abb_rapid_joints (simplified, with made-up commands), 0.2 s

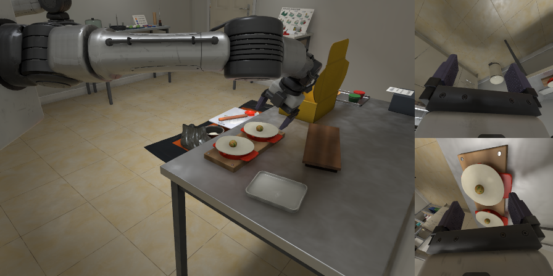R joints 61 101 -81 75 126 -70 4, 315 -722 102, 25 32 -91, -57 -71 -41, 88. L joints 94 13 -81 101 96 -99 89, 447 -35 237, 0 0 -100, 0 -100 0, 94. Torso joints 268. Base. Camera -488 -551 442, 88 3 -47, 5 -100 1
T_ROB_R: MoveAbsJ [60.8,100.9,-80.6,75.0,125.8,-69.8,3.7], v10, fine, tool0;
T_ROB_R: g_MoveTo 88.3;
T_ROB_L: MoveAbsJ [94.4,12.7,-81.4,100.9,96.1,-98.5,89.0], v10, fine, tool0;
T_ROB_L: g_MoveTo 94.0;
Set_torso [267.6];
Set_base [0.0,0.0,0.0];

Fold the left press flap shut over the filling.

T_ROB_R: MoveAbsJ [62.1,99.7,-87.2,68.0,139.9,-70.1,-8.1], v150, fine, tool0;
T_ROB_R: g_MoveTo 93.8;
T_ROB_L: MoveAbsJ [94.4,12.7,-81.4,100.8,96.1,-98.5,89.0], v10, fine, tool0;
Set_base [-0.1,-0.1,0.0];
